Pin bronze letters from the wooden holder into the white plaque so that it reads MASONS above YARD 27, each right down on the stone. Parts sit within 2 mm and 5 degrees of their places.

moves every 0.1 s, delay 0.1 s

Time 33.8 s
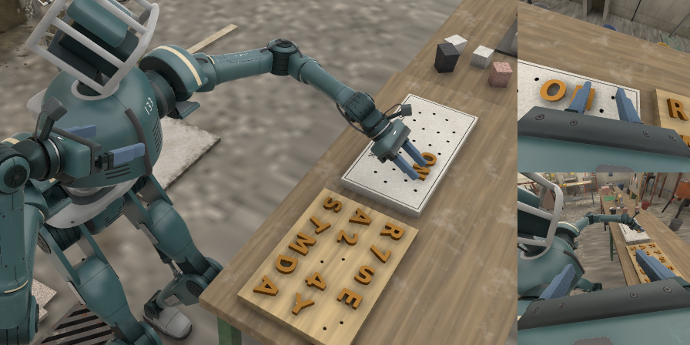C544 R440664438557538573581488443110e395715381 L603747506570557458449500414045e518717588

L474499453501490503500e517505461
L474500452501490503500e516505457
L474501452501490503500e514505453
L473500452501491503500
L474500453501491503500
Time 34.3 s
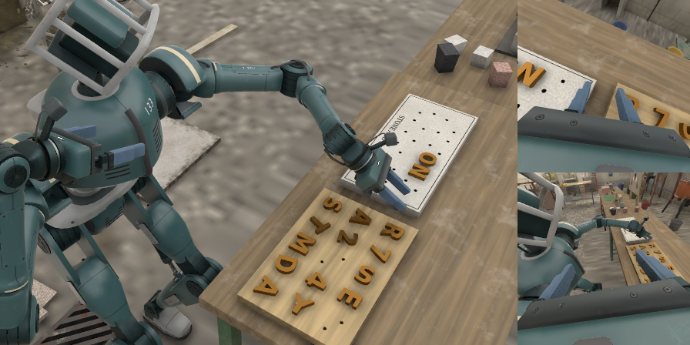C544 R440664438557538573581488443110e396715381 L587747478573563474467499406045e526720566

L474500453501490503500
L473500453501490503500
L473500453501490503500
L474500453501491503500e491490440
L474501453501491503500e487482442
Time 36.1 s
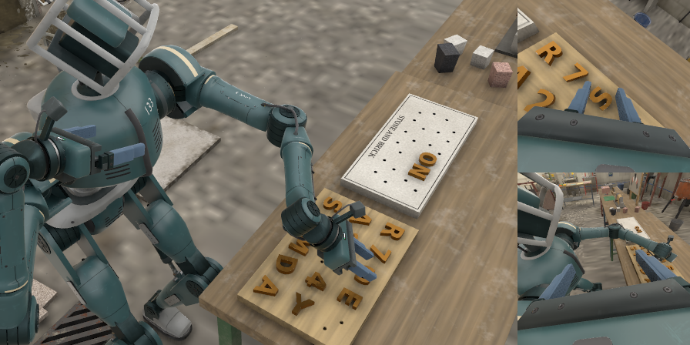C544 R440664438557538573581488443110e395715381 L562750434570571499497501400045e518714509

L497511500
L498510500
L499509500
L500509499
L500506499
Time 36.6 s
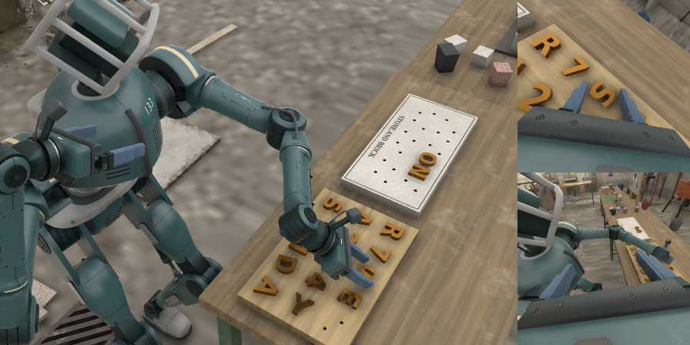C544 R440664438557538573581488443110e395715381 L560755434570571499498501400055e518717509

hold
hold
L500500500500499500460
L500500500500499500460
L500500500500500500460
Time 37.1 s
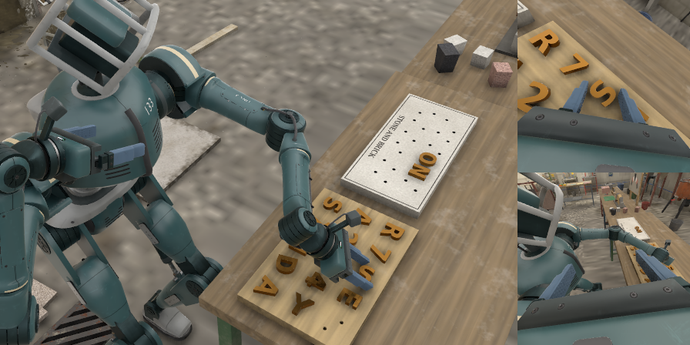C544 R440664438557538573581487443110e395715381 L560757434570571499498501400050e518718509

L500500500500500500460
L500500500500500500490
L500500500500500500490
L500496500500500500490
L500487500
L500478501
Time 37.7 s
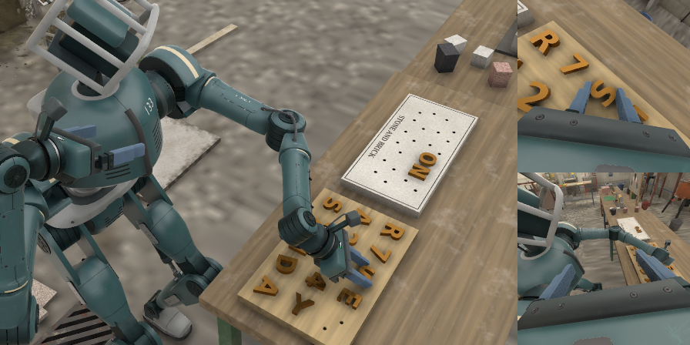C544 R440664438557538573581488443110e395715381 L560756434570571499498501400044e517717509

L501473503500501500500
L505476509500506500500
L511484517500512500500
L515492524500516500500
L516497527501518501500
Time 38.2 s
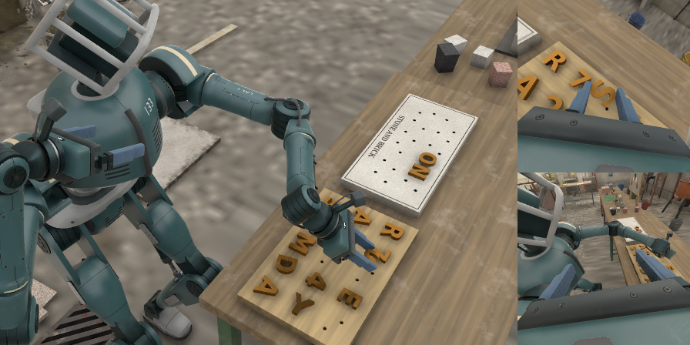C544 R440664438557538573581488443110e395715381 L563745437570571493489500401044e522712516

L516500527501519501500
L516501527500519500500
L516501528500519500500
L516501528501519501500
L516501527501519501500
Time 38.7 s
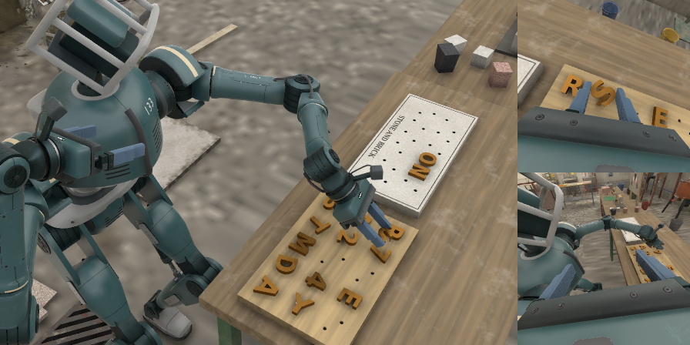C544 R440664438557538573581488443110e395715381 L572744452563571469456500410044e529714542

L515501527500518500500
L515501528500518500500
L515501528500519501500
L516500528500519501500
L515501528501519500500
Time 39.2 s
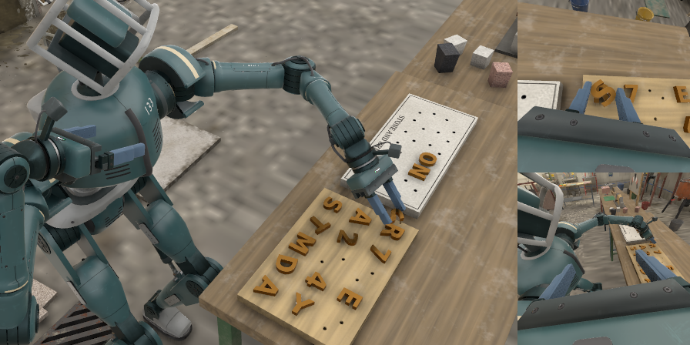C544 R440664438557538573581488443110e395715381 L580744467549571449428500431044e527714564

L515500528501519500500
L515500529500519500500
L515500530500519500500
L515500529501519500500
L515499529501519500500
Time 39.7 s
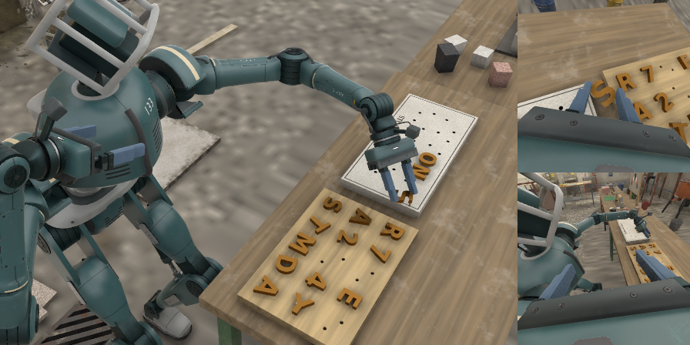C544 R440664438557538573581488443110e395715381 L588744482528571436409499459044e525715574

L514500529501520500500
L514500529500519499500
L514499528500518499500
L512503522500514499500
L507509513500509500500
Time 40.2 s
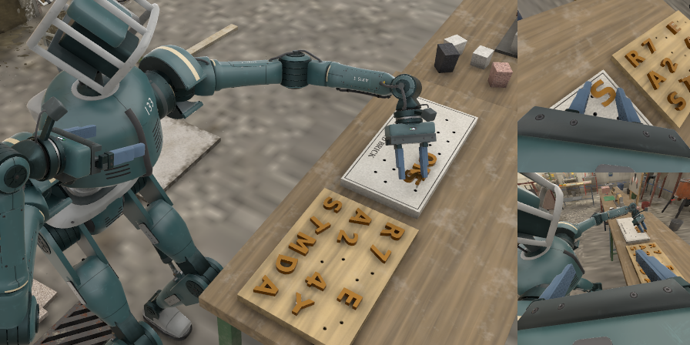C544 R440664438557538573581487443110e395715381 L596744498505571430400500493044e526715568

L503511507501504500500
L501506503
hold
hold
L500500500500501500500
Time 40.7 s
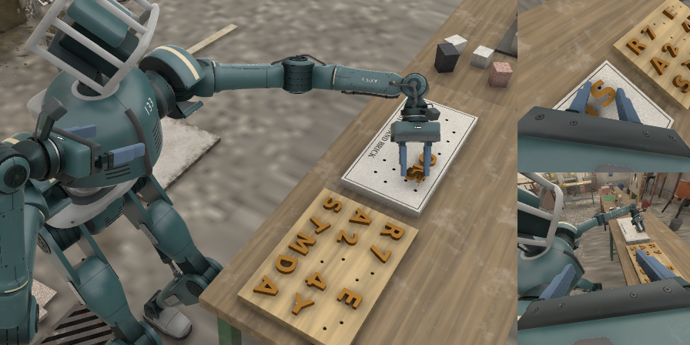C544 R440664438557538573581487443110e395715381 L598748502499571430400500501044e528715563

hold
L500499500500500500500
hold
hold
hold
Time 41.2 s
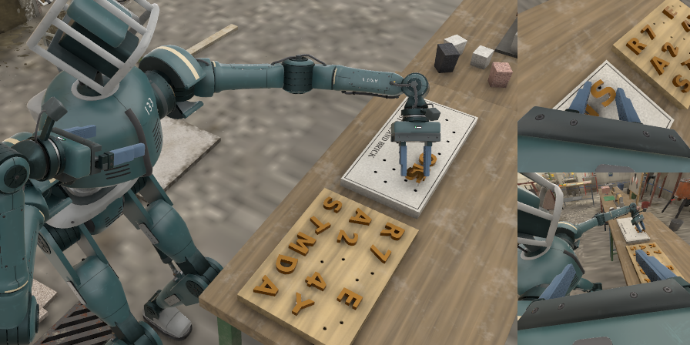C544 R440664438557538573581488443110e395715381 L598748502499571430400500502044e528715563

L500501499
L499503499
L498505499
L499506500500499500500
L499506500
L499505500
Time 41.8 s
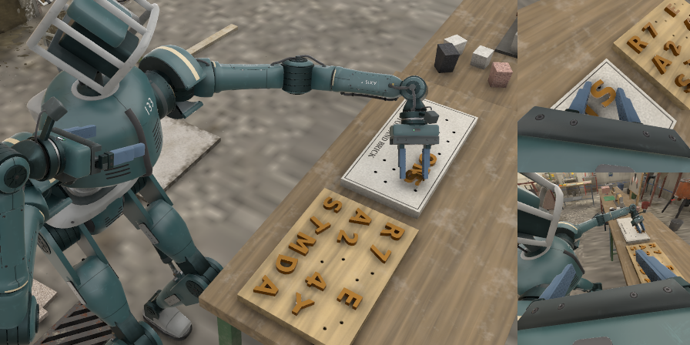C544 R440664438557538573581488443110e395715381 L597750501499571430400500501044e527716564

L500505500
L500505500
L500506500
L500506501
L500506500
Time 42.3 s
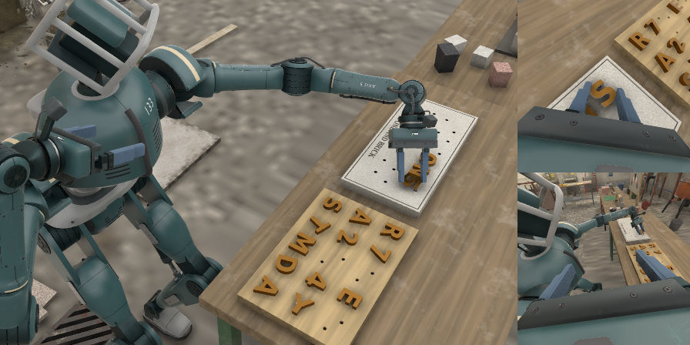C544 R440664438557538573581488443110e395715381 L597753501499571430400500501044e527717564

L500505500
L500504500
hold
hold
L500500500500500500510
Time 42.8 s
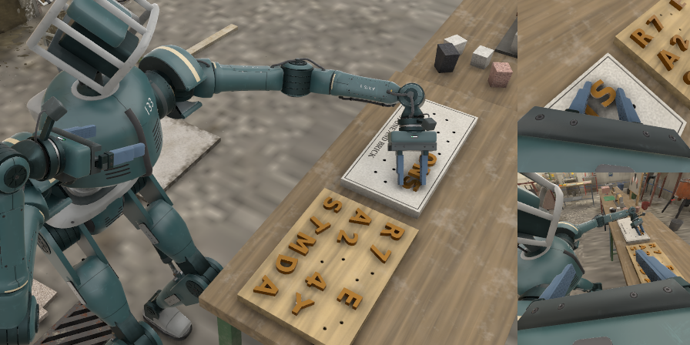C544 R440664438557538573581487443110e395715381 L597755501499571430400500501044e527718564

hold
hold
hold
L500499500
L500492500
L499484498
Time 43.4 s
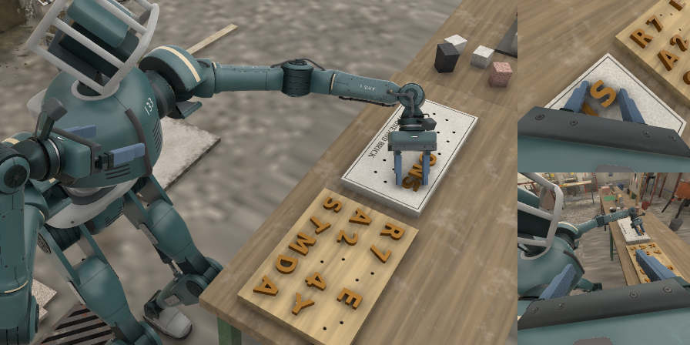C544 R440664438557538573581488443110e395715381 L597755501499571430400500501054e527718564

L495480489499497500500
L490481477498493499500
L484489465496490499500
L480496456495488499500
L479499452494487499500
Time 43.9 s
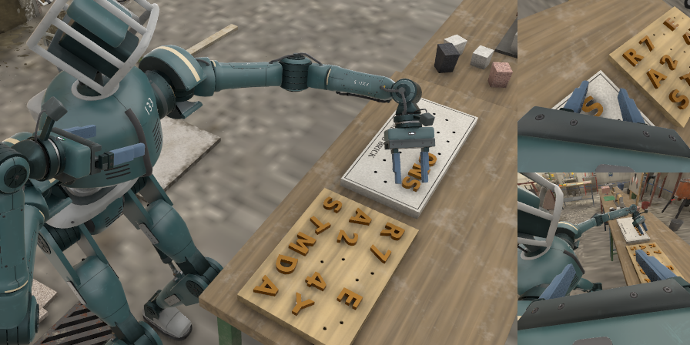C544 R440664438557538573581488443110e395715381 L595747495505570429400501494054e526717569

L479499452494487498500e500499502
L478499452495487499500e501499496
L478498453495487499500e503499490
L478499452494486499500
L480499454494486499500
